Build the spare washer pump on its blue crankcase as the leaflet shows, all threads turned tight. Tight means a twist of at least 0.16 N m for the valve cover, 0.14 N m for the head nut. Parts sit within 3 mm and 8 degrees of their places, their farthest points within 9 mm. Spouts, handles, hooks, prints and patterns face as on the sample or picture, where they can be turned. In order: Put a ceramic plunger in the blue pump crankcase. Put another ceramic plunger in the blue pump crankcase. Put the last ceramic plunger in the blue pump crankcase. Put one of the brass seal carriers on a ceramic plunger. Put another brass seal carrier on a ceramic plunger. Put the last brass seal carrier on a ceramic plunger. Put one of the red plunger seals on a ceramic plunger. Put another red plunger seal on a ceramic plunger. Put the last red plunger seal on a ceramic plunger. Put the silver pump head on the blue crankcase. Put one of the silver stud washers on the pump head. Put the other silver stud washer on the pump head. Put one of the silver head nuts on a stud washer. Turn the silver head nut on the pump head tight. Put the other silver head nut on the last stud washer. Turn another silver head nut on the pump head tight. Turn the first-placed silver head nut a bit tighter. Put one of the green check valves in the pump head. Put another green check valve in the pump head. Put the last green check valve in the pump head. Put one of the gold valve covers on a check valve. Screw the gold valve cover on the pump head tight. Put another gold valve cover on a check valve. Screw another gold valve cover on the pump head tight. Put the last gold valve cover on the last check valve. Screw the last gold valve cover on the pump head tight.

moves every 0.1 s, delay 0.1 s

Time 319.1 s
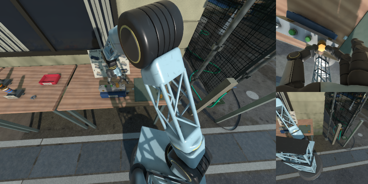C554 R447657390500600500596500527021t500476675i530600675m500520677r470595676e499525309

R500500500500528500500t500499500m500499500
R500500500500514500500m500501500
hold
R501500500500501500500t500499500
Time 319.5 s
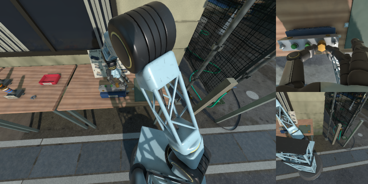C554 R447657390499600500600501492025t500474675i530600675m500522678r470595676e497525308

Rt500499500m500500499
Rt500495500m500504500
Rm500504500
hold
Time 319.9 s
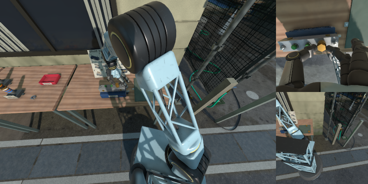C554 R447657390499600500600501492031t500471676i530600675m500525678r470595676e497525307

R500499500500486500500t500499500i500512493m500503500r500514493
R500498500500466500500i500518488r500517491
R500496500500453500500i500517488r500517490
R500496500500450500500i500512490r500516489
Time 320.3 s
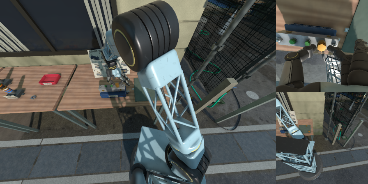C554 R447657390500600500595500530035t500469676i530615665m500528678r470611668e500525310

R500496500500451500500i500509493r500513490
R500497500500451500500i500506495r500509493
R500498500500451500500
R500500499500451501500i500501499r500504496
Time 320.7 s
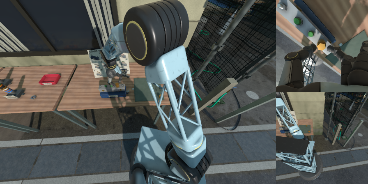C554 R446656390500600501547499588035t500469676i530624658m500528678r470623659e506524314

R501500500499452501500i500501499r500502498
R501500500499451500500r500502498
R500499500500450500500r500503497
R500500499500449500500
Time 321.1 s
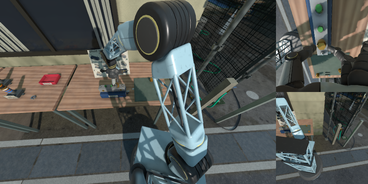C554 R446656390500600500488500599035t500469676i530625657m500528678r470622659e512525318

R501500500500450501500
R500500500499450501500
R500500500499449500500
R500500500500449500500
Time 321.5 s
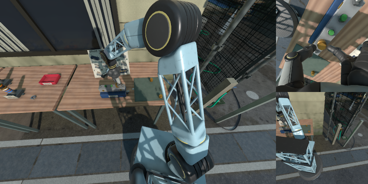C554 R446656390500600500426500567035t500469676i530625657m500528678r470622659e518526323

R500500500500449501500
R501500499500449501500
R501500500500449500500
R500500500500449500500
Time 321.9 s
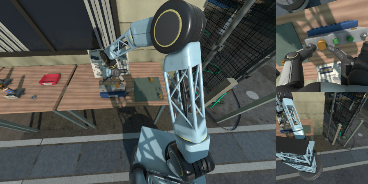C554 R447656390500600500400500501035t500469676i530625657m500528678r470622659e524528328

R499499500500450500500
R500499499500450501500
R501500499500449501500
R501501500500449500500
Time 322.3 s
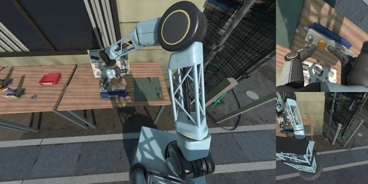C554 R446656390500600500424500435035t500469676i530625657m500528678r470622659e531531334

R500500500500449500500
R500501500500449500500
R501503500500449500500
R500504500500450501500
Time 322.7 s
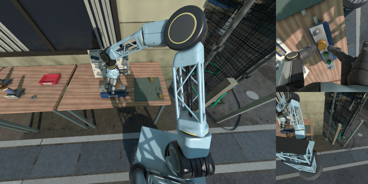C554 R446657390500600501495501400035t500469676i530625657m500528678r470622659e537535340

R500504500500450501500r500503498e518518519
R501503500500450500500t500504500m500496500
R501501500500450500500
R499500500500460500500t500504500m500496500
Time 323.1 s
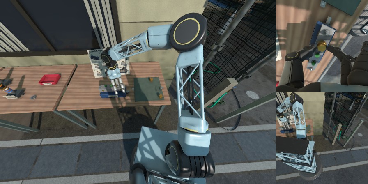C554 R447657390500600500554500416030t500472675i530625657m500525678r470624657e544542347

R500500500500476500500t500504500m500496500
R500500500500500500500t500504500m500496500
R500500499500525500500t500504500m500501500
R500500499500543500500t500502499i500499501m500495498r500499501
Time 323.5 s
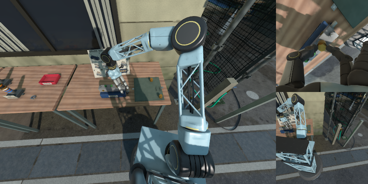C554 R446657390500600500552500415025t500475676i530625657m500523678r470625657e544543348

R500500499500550500500t500508497i500494505m500486495r500494505
R500500500500551500500t500513495i500493506m500478492r500493506
R501499500500551500500t500514495i500492506m500479492r500492506
R501499500500551499500t500515495i500492506m500479492r500492506
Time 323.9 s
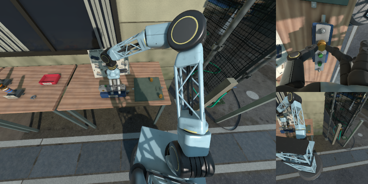C554 R446658390500600500492500400022t500476675i530618662m500521677r470618662e538536341

R501500500500550499500i500492506r500492506
R500500500500550500500i500492505r500492505
R501500500500551500500t500514495i500492505r500492505
R501500500500551500500i500492505r500492505
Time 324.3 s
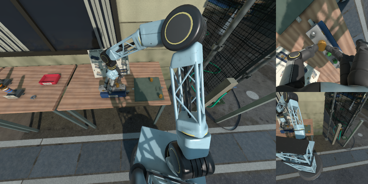C554 R446658390500600500429500430021t500476675i530608669m500521677r470608669e531532335

R500500500500551499500i500492505r500492505
R501500500500551500500i500492505r500492505
R500500500500550500500i500494503r500493504e487494489
R501500500500550500500
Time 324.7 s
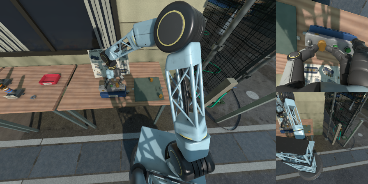C554 R446658390500600501400500493021t500477675i530599675m500521677r470599675e525529330

R500500500499551499500
R500500500500551499500i500497501
R500500500500551500500
R501500500500550500500
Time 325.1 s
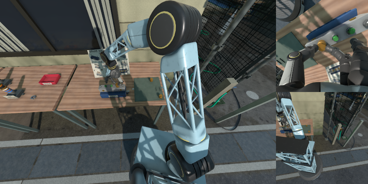C554 R446658390500600500420500560021t500476675i530596676m500521677r470597676e519527325

R501500500500550500500
R500500500500551499500
R500500500500551499500
R500500500500551499500
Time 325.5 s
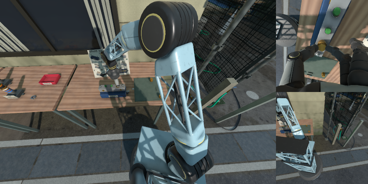C554 R446658390500600500488500599021t500476675i530595676m500521677r470597676e512526320

R501500500501550500500
R500500500501550500500
R500500500500551500500
R500500500500551499500
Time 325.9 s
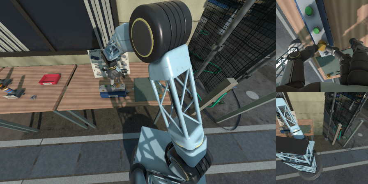C554 R446658390500600500556500583021t500476675i530595676m500521677r470597676e506525315

R500500500500551499500
R501500500500550499500
R501500500500551500500
R501500500501551500500t500513495m500480492
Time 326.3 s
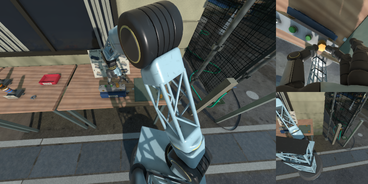C554 R447658390500600500594500535021t500476675i530595676m500521677r470597676e500525310

R500500500501541499500t500506498m500490497
R500500501500526499500t500501500m500500501
R500500501500513500500t500499500m500501500
hold
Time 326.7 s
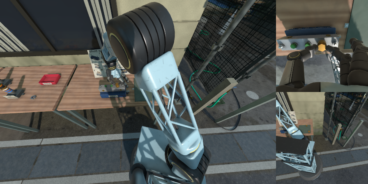C554 R446658390500600500600500492024t500475676i530595676m500523678r470597676e496526307

Rt500499500m500500499
Rt500499500m500501500
Rt500496500m500504500
hold
Rm500502500
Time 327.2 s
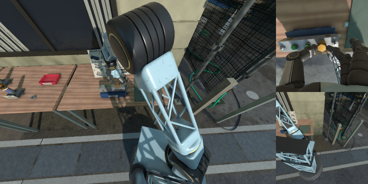C554 R447658390500600500600500492029t500472676i530595676m500525678r470597676e496526307

R500499499500490500500i500514492m500501500r500514492
R500498499500471500500i500517491m500501500r500517490
R501497500500456500500i500517490r500516490
R501496501500450500500i500515490m500501500r500514490
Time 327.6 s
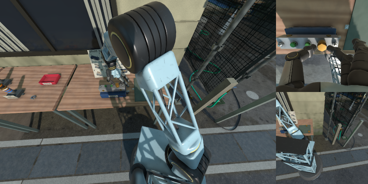C554 R447657390500600500599500517033t500470676i530609669m500527678r470610668e499525309

R500496500499449500500i500513490m500501500r500512491
R500497500499450500500
R501499500500450501500i500505495r500504496
R500499500500450501500r500503497
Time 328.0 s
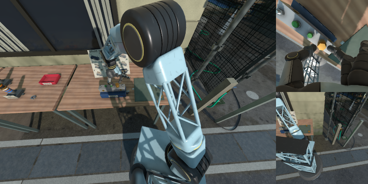C554 R446656390501600500563500577034t500470676i530623659m500528678r470622660e506524313

R500499499500450501500r500504496
R500500500499450500500i500501499
R501500500499450500500
R500500500500450500500i500501500r500503497
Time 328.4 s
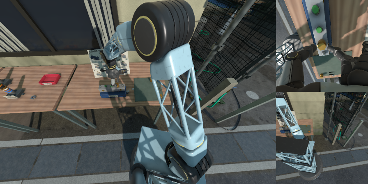C554 R446656390500600500498500600034t500470676i530624657m500528678r470621660e512525318

R500501500500450501500
R500503499500450501500
R501504500499450500500r500503497
R500504499500450500500
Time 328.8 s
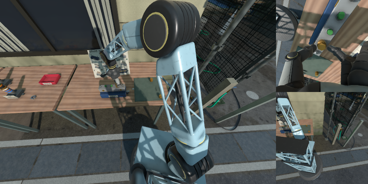C554 R446657390500600500427500568034t500470676i530625657m500528678r470620661e517526323

R499503500500450501500t500503500m500497500r500505496
R500501500500450501500t500505500m500495500
R501500500500454500500
R500500500500469500500t500504500m500495500
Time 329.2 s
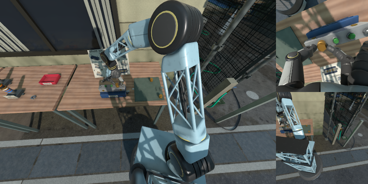C554 R446658390500600500401500513028t500473676i530625657m500525678r470622659e523528328

R500500500500484500500t500504500m500495500
R500499500t500499500m500499500
R500499500499503500500t500517494i500498502m500474489r500499500
R500500500499522500500t500532484i500494505m500453472r500496503
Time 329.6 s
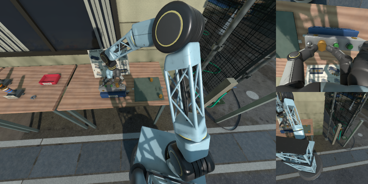C554 R446658390500600500400500493022t500475676i530625657m500521678r470622659e524529330

R501500500500540500500t500542475i500491508m500442457r500493506
R501499500501549500500t500541476i500492507m500443458r500494505
R500499500500551500500i500492506m500442458r500495504
R500499500500551500500i500492506r500495503
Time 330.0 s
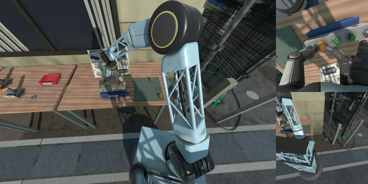C554 R446658390500600500410500544019t500478674i530616664m500520677r470614666e519527325

R500499500500551499500t500540477i500494504r500496503
R500499500500550499500
R500500500500550499500
R500500500501550500500
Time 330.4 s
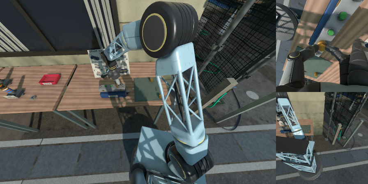C554 R446658390500600500461500592019t500478674i530605672m500520677r470608670e513526320

R500500501501550500500
R501500501500550500500
R501500501500551499500
R500500501500550499500
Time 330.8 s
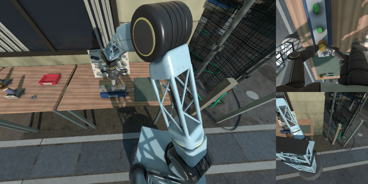C554 R446658390500600500530500595019t500478674i530604673m500520677r470609670e507525315

R500500500501546499500
R501500500501540500500
R501500501500532500500
R501500501500526500500
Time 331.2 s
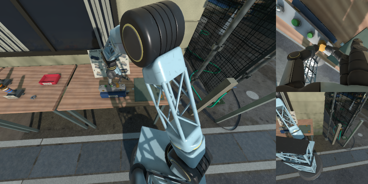C554 R447658390500600500582500557019t500478674i530604673m500520677r470609670e502525311

R501500501500520499500
R501500500500515499500
R501500501500509500500
hold
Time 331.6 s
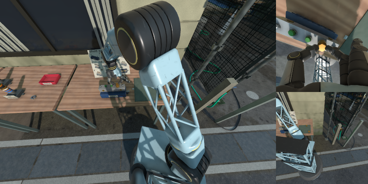C554 R447658390500600500592500538019t500478674i530604673m500520677r470609670e500525310

hold
hold
R501500500t500532484i500503498m500450468r500499500
R499504498500500499500t500507497i500501499m500484493
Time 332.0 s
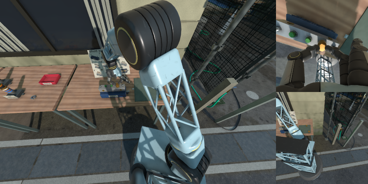C554 R447657391499600500593501537007t500484672i530604673m500514675r470609670e500525310

Rt500494502i500501500m500506502r500501500
R499502499t500493502
R501497500m500507502
R506490502500499500500t500493502m500506502
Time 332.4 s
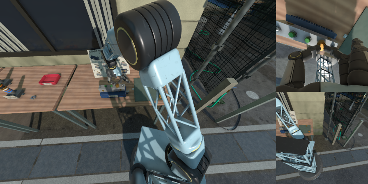C554 R447656390500600500593500536012t500483672i530603673m500518676r470607671e500525309

R521486509500495500500t500492502i500502499m500506501r500503499
R536485517500489500500t500491502i500510493m500508501r500508494
R545492523500477500500i500512491r500511492
R545499523499467500500i500512491r500510492
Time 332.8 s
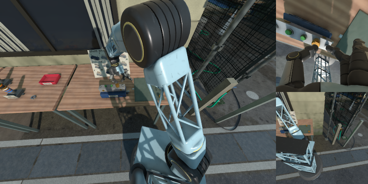C554 R459651396500600501586500551031t500472675i530609669m500527678r470612667e508522311

R544504522500461500500t500497501i500510493m500502500r500510492
R542506521500461500500r500508493
R542508520500460500500i500506495m500501500r500505496
R542510520500459500500i500507494r500504496
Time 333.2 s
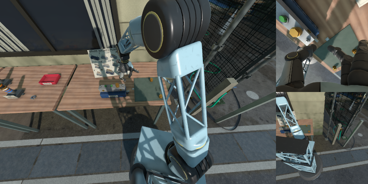C554 R474653404500600500553500585035t500470676i530618663m500528678r470621660e519522318

R542511521500459500500
R542512521500459500500
R541513521500459500500
R541514521500459500500
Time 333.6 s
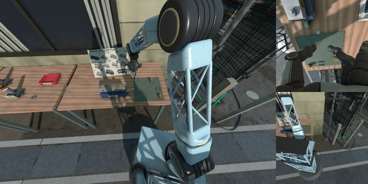C554 R493659414500600500491500600036t500470676i530624657m500529678r470624657e531525326

R541514520500459501500
R541516520500459501500
R541517520500459500500
R540517520500459500500
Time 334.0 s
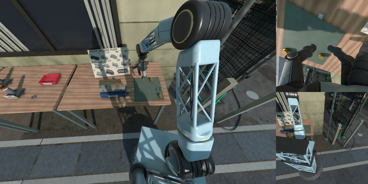C554 R507664421500600500443500582036t500470676i530624657m500529678r470625657e544529334

R539519520500459500500
R540521520501460501500
R539524520501466501500
R537525518501475500500
